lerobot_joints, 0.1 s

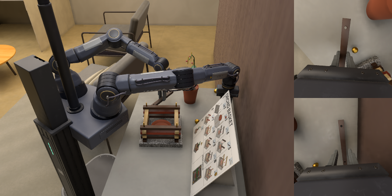R joints 50 68 49 38 -63 78 -47, 554 -572 73, 0 0 -100, 47 -88 0, 32. L joints -30 87 40 61 -62 69 79, 408 -241 70, 1 0 -100, -2 -100 0, 19. Torso joints 572. Base. Camera -518 -966 937, 59 54 -59, 64 -76 -6
{"right_j1.pos": 49.6, "right_j2.pos": 68.1, "right_j3.pos": 48.5, "right_j4.pos": 38.0, "right_j5.pos": -63.4, "right_j6.pos": 78.0, "right_j7.pos": -47.5, "right_grip.pos": 29, "left_j1.pos": -29.9, "left_j2.pos": 86.8, "left_j3.pos": 40.2, "left_j4.pos": 61.4, "left_j5.pos": -62.2, "left_j6.pos": 69.4, "left_j7.pos": 78.9, "left_grip.pos": 17, "t1.pos": 571.9, "forward.pos": 0.0, "left.pos": 0.0, "turn_left.pos": 0.0}

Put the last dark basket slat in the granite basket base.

{"right_j1.pos": 49.8, "right_j2.pos": 68.6, "right_j3.pos": 48.2, "right_j4.pos": 38.3, "right_j5.pos": -63.6, "right_j6.pos": 77.1, "right_j7.pos": -47.2, "right_grip.pos": 29, "left_j1.pos": -29.9, "left_j2.pos": 86.8, "left_j3.pos": 40.2, "left_j4.pos": 61.3, "left_j5.pos": -62.2, "left_j6.pos": 69.4, "left_j7.pos": 78.9, "left_grip.pos": 0, "t1.pos": 571.9, "forward.pos": 0.0, "left.pos": 0.1, "turn_left.pos": 0.0}
